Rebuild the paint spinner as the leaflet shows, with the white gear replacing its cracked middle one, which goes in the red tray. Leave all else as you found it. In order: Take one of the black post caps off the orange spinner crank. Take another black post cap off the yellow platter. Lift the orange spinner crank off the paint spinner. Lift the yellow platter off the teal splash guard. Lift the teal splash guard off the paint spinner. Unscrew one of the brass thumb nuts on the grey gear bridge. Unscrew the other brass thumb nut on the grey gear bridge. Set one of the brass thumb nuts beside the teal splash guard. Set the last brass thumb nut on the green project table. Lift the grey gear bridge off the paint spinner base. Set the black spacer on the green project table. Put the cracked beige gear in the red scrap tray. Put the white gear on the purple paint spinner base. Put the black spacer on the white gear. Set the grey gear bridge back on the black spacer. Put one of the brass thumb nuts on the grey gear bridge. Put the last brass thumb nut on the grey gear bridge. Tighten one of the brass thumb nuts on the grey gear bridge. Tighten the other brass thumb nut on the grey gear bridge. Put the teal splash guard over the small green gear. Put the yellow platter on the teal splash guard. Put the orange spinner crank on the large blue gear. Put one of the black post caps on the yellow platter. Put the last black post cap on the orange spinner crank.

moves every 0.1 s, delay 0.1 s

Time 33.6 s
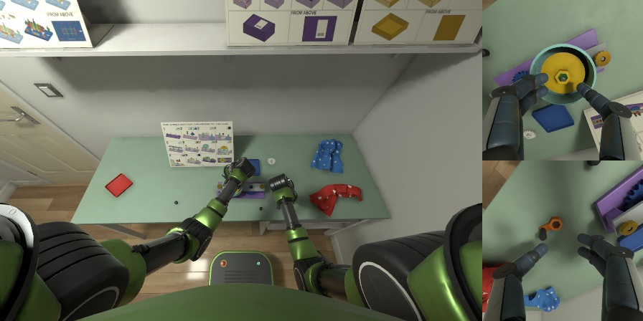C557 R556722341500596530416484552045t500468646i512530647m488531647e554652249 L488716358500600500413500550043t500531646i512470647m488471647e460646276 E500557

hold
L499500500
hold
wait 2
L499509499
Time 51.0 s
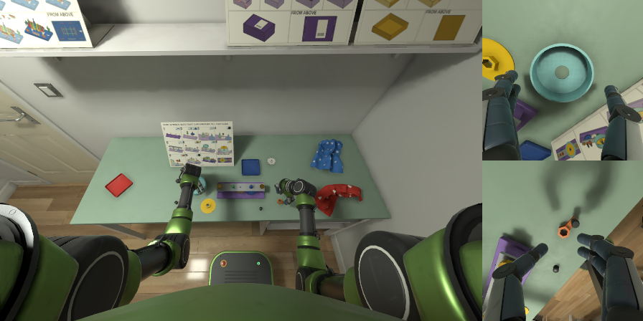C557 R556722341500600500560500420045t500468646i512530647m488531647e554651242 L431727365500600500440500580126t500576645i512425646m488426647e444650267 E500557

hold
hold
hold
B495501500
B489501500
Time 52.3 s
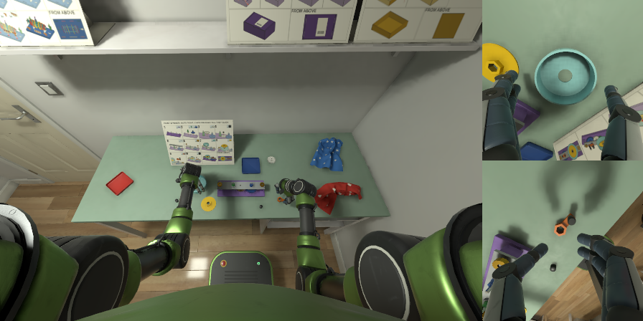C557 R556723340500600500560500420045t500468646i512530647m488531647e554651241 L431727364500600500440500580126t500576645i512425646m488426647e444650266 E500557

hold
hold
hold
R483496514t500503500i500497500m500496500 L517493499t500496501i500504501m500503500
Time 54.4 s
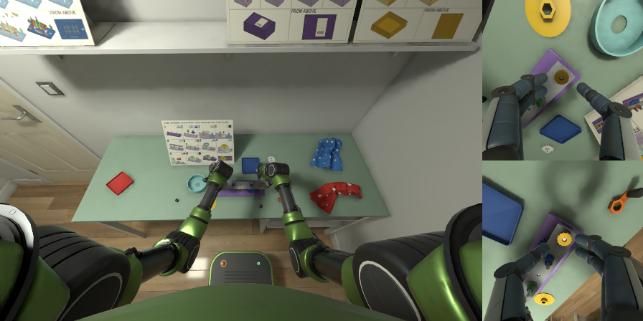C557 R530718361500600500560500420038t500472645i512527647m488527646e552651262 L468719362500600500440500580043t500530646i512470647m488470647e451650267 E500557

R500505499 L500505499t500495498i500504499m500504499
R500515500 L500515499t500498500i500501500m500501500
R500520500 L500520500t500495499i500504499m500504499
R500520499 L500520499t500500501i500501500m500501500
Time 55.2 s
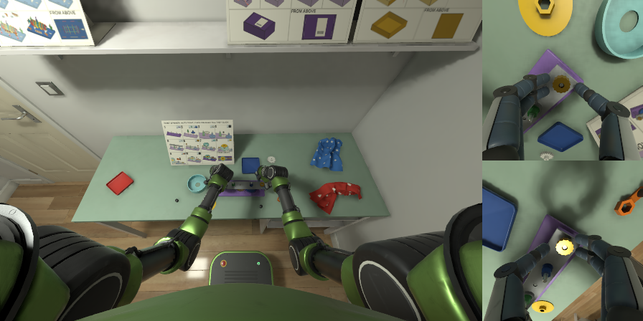C557 R530726361500600500560500420038t500472645i512527647m488527646e552650264 L468726362500600500440500580037t500527645i512473646m488473646e451649268 E500557

hold
hold
Ri500499500
Rt500504500i500495500m500495500 Lt500496500i500504500m500504500
hold
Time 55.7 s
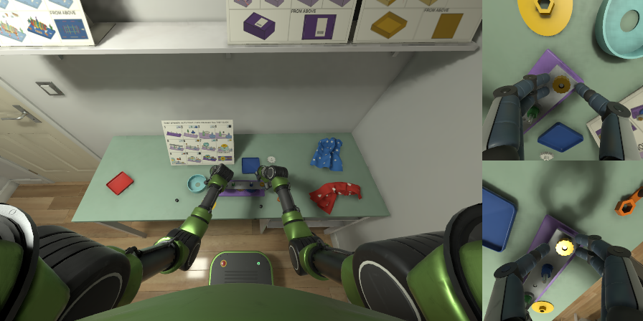C557 R530726362500600500560500420038t500472645i512527647m488527646e552650264 L468726362500600500440500580038t500528645i512473646m488473646e451649268 E500557

Rt500504500i500495500 Lt500496500
Rt500504500i500495500m500495500 Lt500496500i500504500m500504500
Rt500504500i500495500m500495500 Lt500496500i500504500m500504500
Rt500504500i500495500 Lt500496500
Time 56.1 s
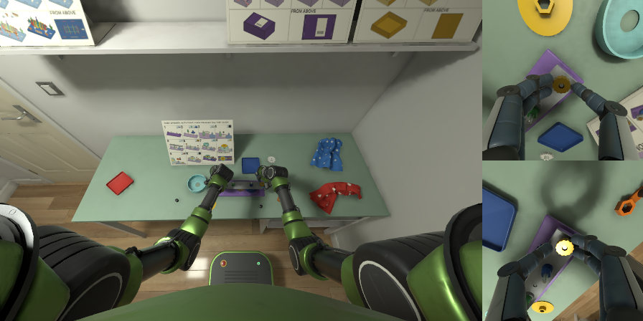C557 R530726362500600500560500420027t500477645i512521647m488521647e552650264 L468726362500600500440500580028t500523645i512478646m488477646e451649268 E500557

Rt500504500i500495500m500501500 Lt500496500i500504500m500504500
Rt500504501i500499500m500501500 Lt500496500i500504500m500504500
Rt500504501 Lt500501500i500499500
Rt500500499i500497499m500498500 Lt500501500m500504500
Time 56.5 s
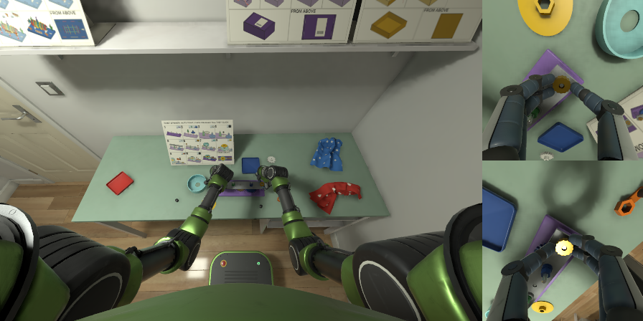C557 R530726362500600500560500420022t500481646i512519647m488521647e552650264 L468726362500600500440500580022t500520646i512480647m488482646e451649268 E500557

Rt500504498i500492498m500494499 Li500499500m500504501
Rt500507496i500489496m500491497
Ri500491497 Lt500497499i500502499m500501499
Rt500508497i500491497 Lt500494498i500504499m500503498
Ri500492498
L499499499t500494498i500504499
R499499499500486500500i500491497m500493498 L499499499500487500500t500494498i500505499m500504498
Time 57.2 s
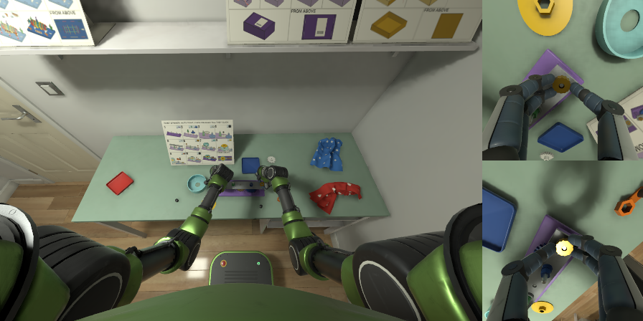C557 R530726361500600500560500420019t500482644i512517647m488519646e552650264 L468726362500600500440500580020t500519645i512480646m488484646e451649268 E500557

R499499499500465500500t500509497i500490497m500492498 L499499498500465500500t500493498i500506499m500506498
R499499499500445500500 L499499499500445500500
R499499499500433501500t500508498i500492498m500495499 L499499499500432500500t500492498
R499499499500427501500t500509497i500491497m500494498 L499499499500427501500
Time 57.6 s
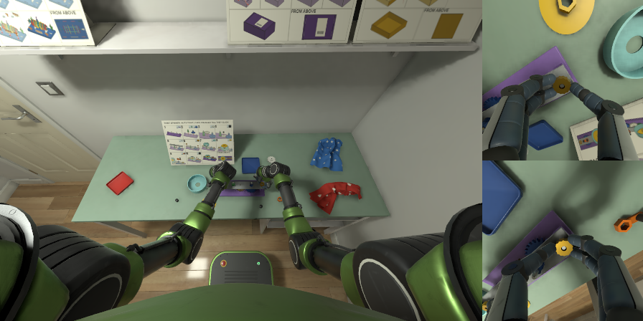C557 R530726361501600500585499447018t500482645i512516647m488518646e553650267 L468726362501600500415501552019t500519645i512482646m488485646e453648273 E500557

R499499498500424502500t500510497i500490497m500493498 L499499498500425501500t500490497i500505498m500506498
R499499498500424501500t500512496i500489496m500491497 L499499498499425501500t500489496i500506498m500507498
R499498498499424501500 L500499497499424501500t500488495i500507497
R500498498499424501500i500490496 L500498498499424500500i500507498
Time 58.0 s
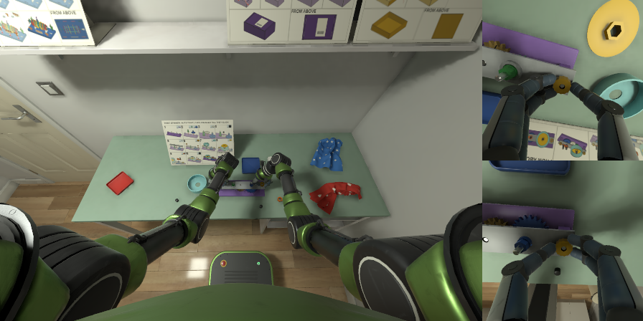C557 R530726361501600501596499526018t500482645i512516647m488518646e552646281 L468726362501600501404501473018t500519645i512482646m488485646e458643286 E500557

R500498498498424500500 L501498498499424500500
R500498499498424500500 L501498498499424499500t500488496i500506498
R501498499498424500500 L502498498499424499500
R501498499499424500500 L502498498499424499500
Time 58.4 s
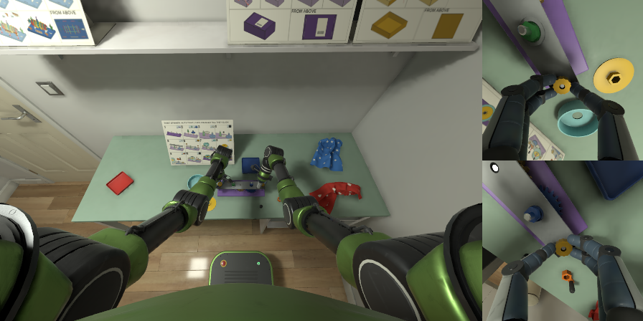C557 R530726361500600501546499589018t500482645i512515646m488518646e549639294 L468726361499600502455501411018t500519645i512482646m488485646e457636298 E500557

R501498499499424499500 L503498499499424499500
R501498499500423499500i500491497m500493498 L503498499499424498500
R501498499500423498500 L503498500500424498500
R501499500500423498500 L503498500500424498500
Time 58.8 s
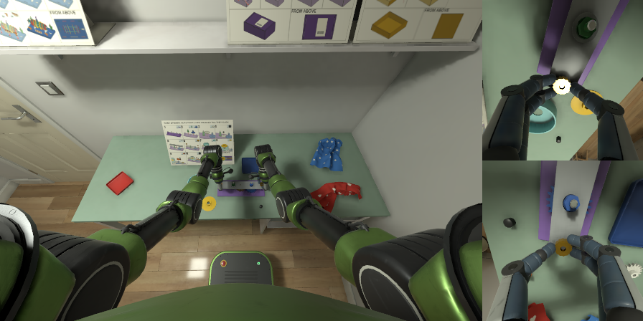C557 R530726360499600500465499594018t500481645i512515646m488517646e543635299 L468726360498600500535501406018t500519645i512482646m488485646e452637298 E500557

R501499500500424498500 L503498501501424498500
R501499501500424498500 L503498501501423498500
R501499501501423499500 L502499502501423498500
R501499501501423499500 L502498502501423499500
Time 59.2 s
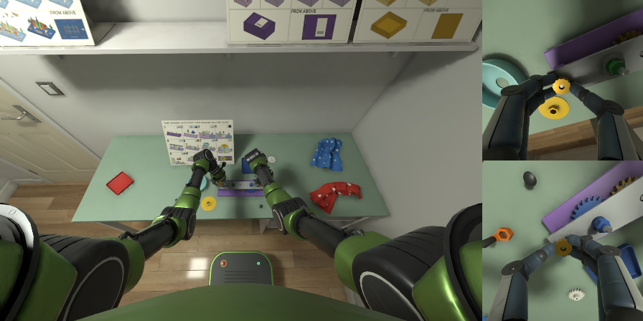C557 R530726361499600499407499537018t500481645i512515646m488517646e540640292 L469726361498600499593501463018t500518644i512482646m488484646e447643287 E500557

R501499501501423499500 L501498502501424499500i500508498m500509497
R501499501502424499500 L501499502501425499500
R500499501502425499500 L500499502502426499500
R500498501503436499500 L501498502502437499500
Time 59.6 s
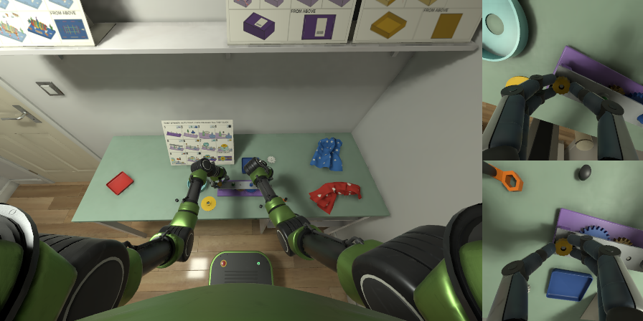C557 R530726361499600498410498456018t500481645i512516647m488517646e543646278 L469726361499600498590502544018t500518644i512482646m488484646e446649273 E500557

R500498501503457499500 L501498502503458499500
Lt500491497i500506497m500508497
Rt500508497i500493498m500496499 Lt500491497i500508497m500509497
Rt500509496i500492497m500495498 Lt500490497i500509497
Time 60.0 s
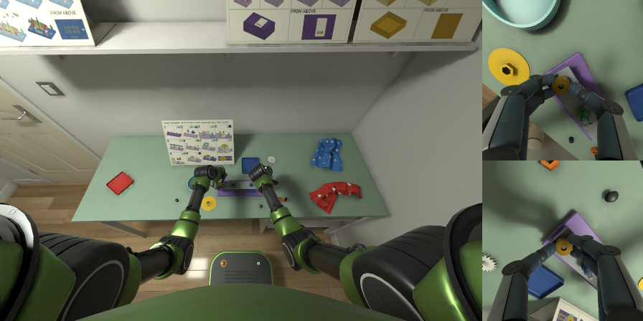C557 R531726361500600500439500421018t500482645i512516647m488518646e547649269 L469726362500600499561500580018t500517644i512481646m488483647e446650265 E500557

Rt500510496i500491497m500494498 Lt500491497m500511496
Rt500511495i500490496m500492497
Rt500506498i500494498m500496499 Lt500495498i500506498m500506498
Rt500501500i500499500m500499500 Lt500499500i500501500m500501500
Rt500498500i500501500m500501500 Lt500502500i500499500m500499500
Rt500497500i500503500m500503500 Lt500503500i500497500m500498500
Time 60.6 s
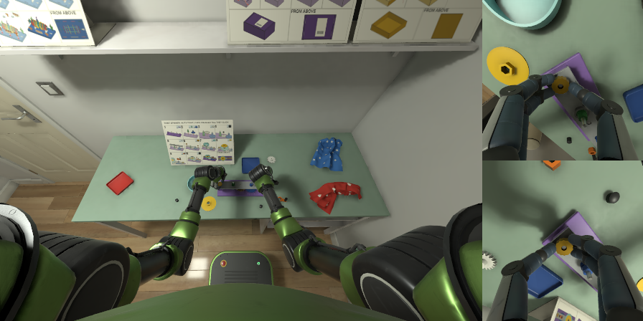C557 R531725361500600500440500420020t500481645i512517647m488519647e548649268 L469726362500600500559500580020t500518645i512480646m488482647e446650264 E500557

Rt500496500i500504500m500504500 Lt500504500i500497500m500497500
Rt500493501i500509500m500507500 Lt500507500i500493499m500492499
Ri500510499 Lt500507500i500494500m500492499
Rt500495500i500506499 Lt500506500i500497500
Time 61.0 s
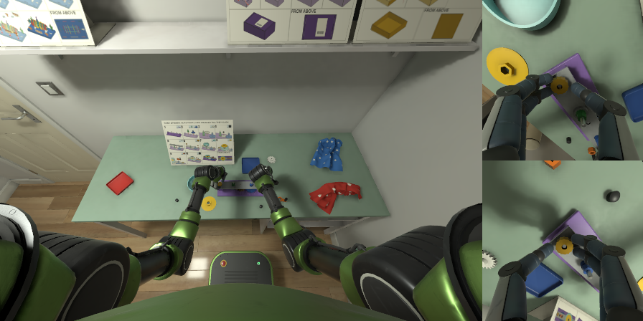C557 R531725361500600501440501420030t500476645i512523647m488524647e548649267 L469726362500600500560500580030t500523645i512475646m488477647e446650264 E500557

Rt500497500 Lt500504501m500497500
Lm500500501
R500500499500510500500i500499500 L500500498499510500500m500501500
R500500499499531500500 L499500498499531500500m500501500
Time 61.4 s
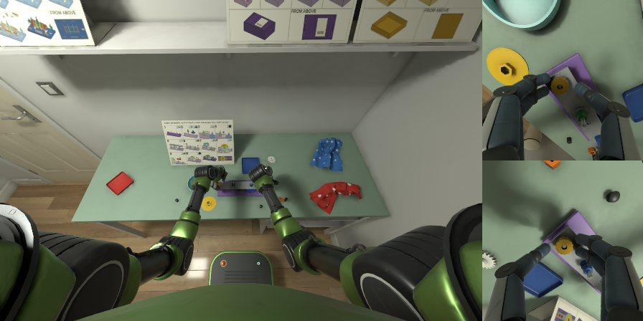C557 R531725361500600501440501420038t500472645i512528646m488527647e548649267 L469726362500600500560500580038t500528646i512473646m488472647e446650264 E500557

R499499500499551500500 L499499499499551500500
R499498500500565500500 L499498500500565500500
R500498500500572499500 L500498501500572499500
R501497500500575499500 L501497501500575498500
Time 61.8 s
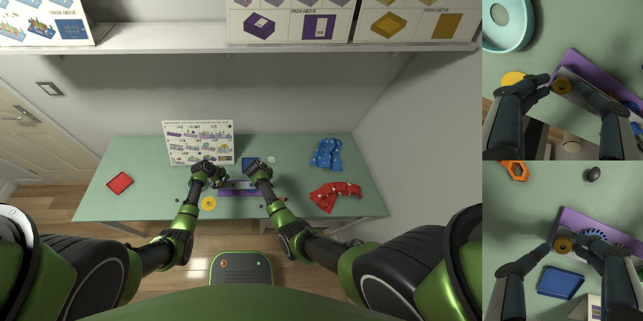C557 R530726361499600500408499462037t500472645i512527646m488527647e545647275 L468726361498600499592502539038t500528646i512473646m488473647e446649270 E500557

R501497500499576499500 L501497500500576498500
R502497499499576499500 L501496499500576499500
R502497499499576499500 L501497498499576499500
R501497498498576500500 L501497498499576500500
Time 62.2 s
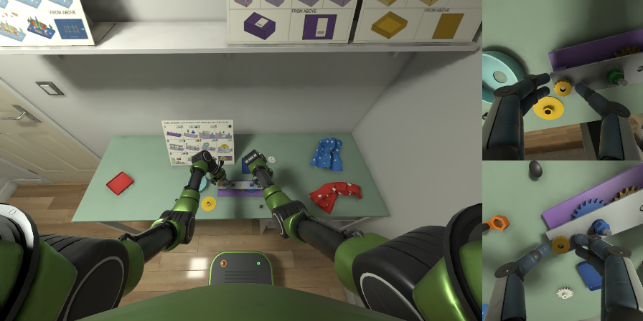C557 R530725361500600501409499542037t500472645i512527646m488527647e541641289 L469726361499600501591501458038t500528646i512473646m488473647e447644284 E500557

R501497498498576500500 L501497498498576500500
R501498498498576501500 L501497498498576501500
R501498498499576501500 L501497498498576501500
R501498498499576501500 L500498498499576501500
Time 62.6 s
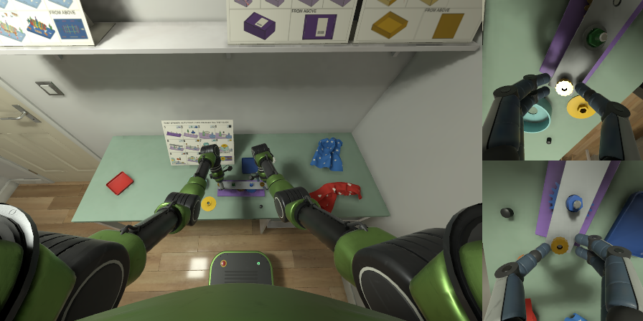C557 R530725361500600501470499596037t500472645i512527646m488527647e542635299 L469725361500600501530501405038t500528646i512473646m488473647e451638296 E500557

R501498497499576501500 L500498497499576501500
R501499497499576501500 L500498498499576501500
R500499498499576501500 L499498497500576502500
R500499498500576501500 L499499498500576502500
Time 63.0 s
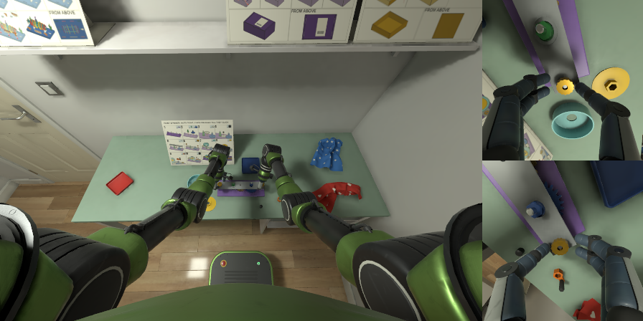C557 R530725361501600500551499586037t500472645i512527646m488527647e548637297 L469725361501600501450501414038t500528646i512473646m488473647e456635299 E500557

R499499498500576502500 L499499498500576502500
R499499498501576502500 L499500499500576502500
R499500498501576501500 L499500498501577501500
R499500498501577501500 L498500498501577501500
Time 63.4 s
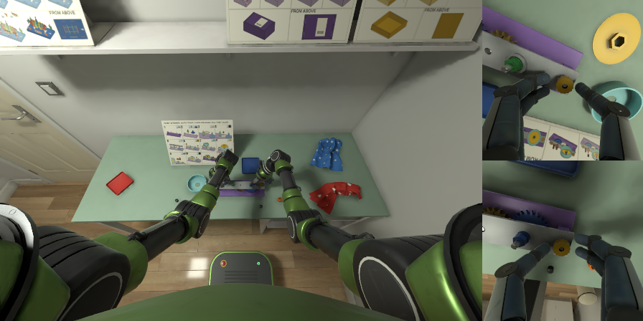C557 R530725361501600499598499521037t500472645i512527646m488527647e552644284 L469725361501600500402501479038t500528646i512473646m488473647e458641289 E500557

R499500499501576501500 L498500498502576501500
R499499499502575501500 L498500499502575501500
R499499500503567501500 L499499500502567501500
R498499501503546501500 L499499500502547501500
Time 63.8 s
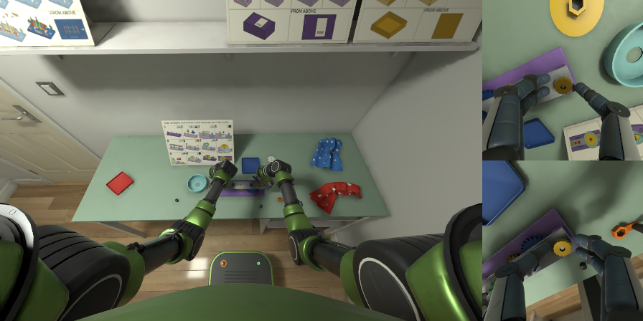C557 R530726361500600498581498442037t500472645i512527646m488527647e553649270 L468726361501600498418502558038t500528646i512473646m488473647e454647275 E500557

R498499501503525500500
R499499501
hold
hold
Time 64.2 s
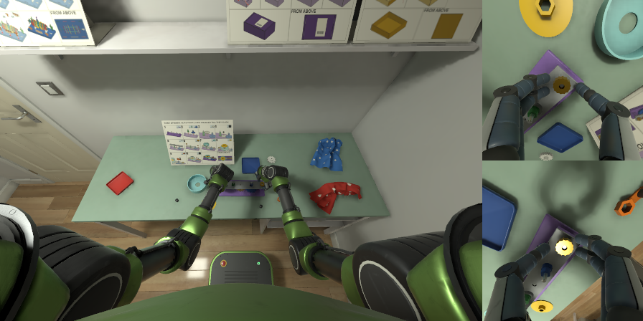C557 R530726362500600500560500420037t500472645i512527646m488527647e552650264 L468726362500600500440500580038t500528646i512473646m488473647e451649269 E500557

hold
Rt500505500i500495500m500495500 L500499499t500495500i500504500m500505500
hold
Rt500505500m500494500 Lt500494500i500504500m500505500
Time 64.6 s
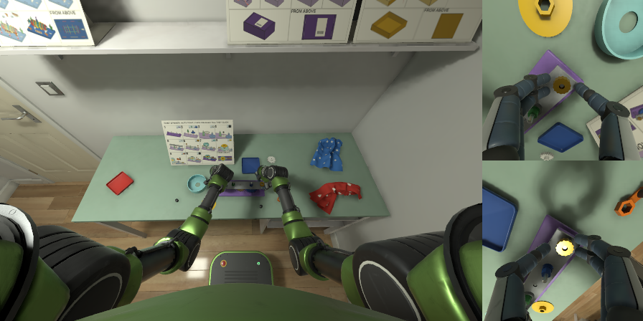C557 R530725362500600500560500420034t500474645i512525646m488525647e552650264 L468726361500600500440500580034t500526646i512474646m488475647e451649268 E500557

Rt500505500i500495500m500494500 Lt500494500i500504500m500505500
Rt500505500i500495500m500494500 Lt500494500i500504500m500505500
Rt500505500m500499500 Lt500494500i500504501m500505500
Rt500505500i500495500 Lt500499500i500504501m500505500
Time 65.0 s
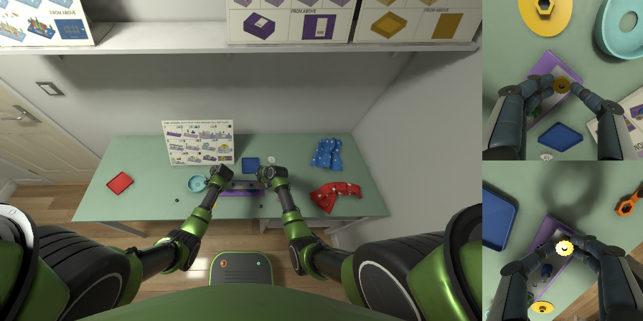C557 R530726362500600500560500420023t500480645i512520647m488520647e552650264 L468726362500600500440500580023t500520646i512479646m488481647e451649268 E500557

Rt500505500i500501500 Li500505500m500505500
Rt500503499i500497499m500494498 Lt500498499i500501499m500501500
Rt500507497i500494498m500490497 Lt500492497i500504498m500503498
Rt500508496i500492497m500489497 Lt500487495i500507497m500506497
Ri500492497m500489497 Lt500484494i500510496m500509496
R500499499500495500500t500508497 L500499499500495499500t500486495i500510497m500509497
R500499498500478500500i500493498 L500499498500478499500
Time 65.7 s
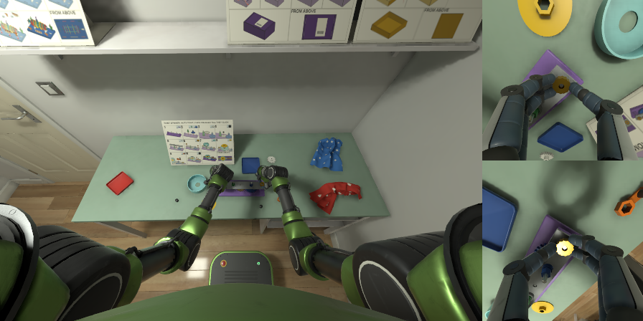C557 R530726362500600500560500420018t500483645i512518646m488520647e552650264 L468726362500600500440500580018t500518645i512481646m488484646e451649268 E500557

R499499498500460500500t500509497 L500499498500460500500i500510497
R499499499500448500500 L500499498500448500500
R499499499500442501500t500511496 L500499498500442501500
R499499498500440501500i500493498 L500499497500440501500
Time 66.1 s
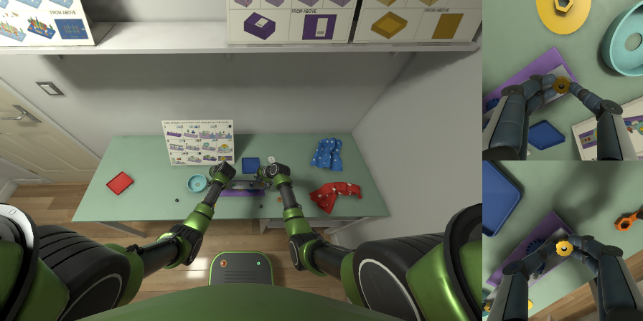C557 R530726361501600500583499444018t500482645i512517646m488519647e553650267 L468726362501600500417501556018t500518645i512481646m488484646e454648273 E500557

R499499498500439501500t500512496i500492498m500489497 L501499497500439501500
R499499498500439501500t500512495 L501499497499439500500
R500499498499439501500i500492497 L501498498499439500500
R500499498499439501500 L501498498499439500500
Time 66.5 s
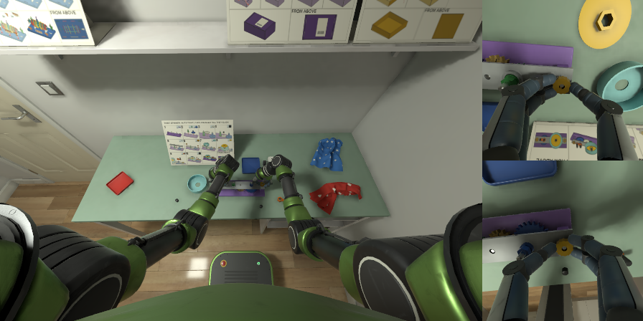C557 R530726361501600501600499506018t500483645i512517646m488519647e553647278 L468726361501600501400501494018t500518645i512482646m488485646e457644284 E500557

R501499498499439501500 L502499498499439500500
R501498498499440500500 L502499498499439500500
R501498498499440500500 L502498498499439500500
R501499498499440500500 L503498498499439500500
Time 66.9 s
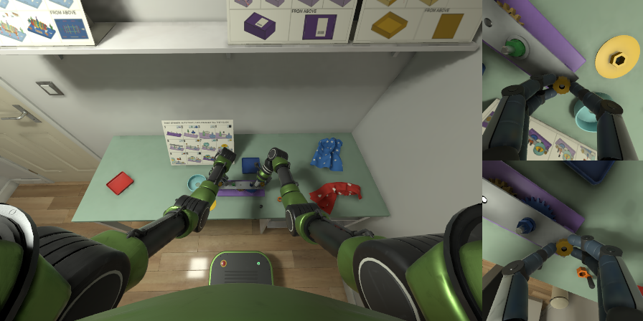C557 R530726361500600501574500567018t500483645i512516646m488518647e551641291 L468726361500600501425501434018t500518645i512482646m488485646e458638294 E500557

R501499498499439500500 L503498499499439500500
R502498498500439499500 L503499499499438499500
R502498499500439499500 L503498499500438499500
R502499499500439499500 L503498500500438499500
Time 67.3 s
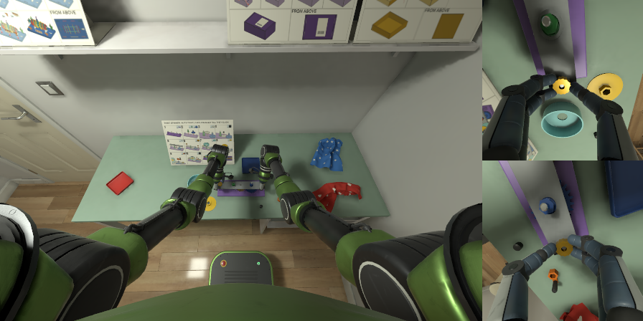C557 R530726360499600500517500598018t500482645i512516646m488518647e547636298 L468726361499600501482500402018t500518645i512482646m488485646e456635300 E500557

R502499499499439499500 L503498500500439499500
R502499500499439499500 L503499501500439499500
R502499500500439499500 L503499501500439499500
R502499500500440500500 L503499501500439499500
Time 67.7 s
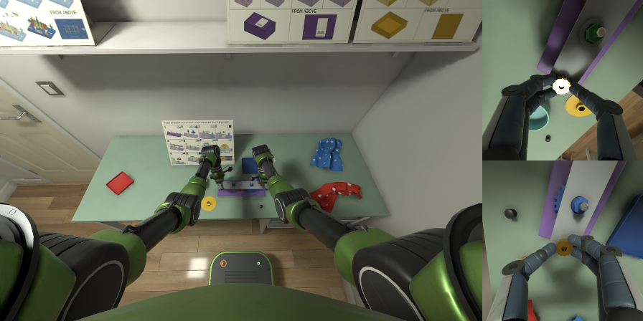C557 R531726360500600500453500588018t500482645i512516646m488518647e542636298 L469726361498600500547501412018t500518645i512482646m488485646e451638296 E500557

R502499500500440500500 L503499501501438499500
R502499501500439499500 L502498502501438499500
R501499501500439499500 L502498502501438499500
R501499501501439499500 L501498502501439499500
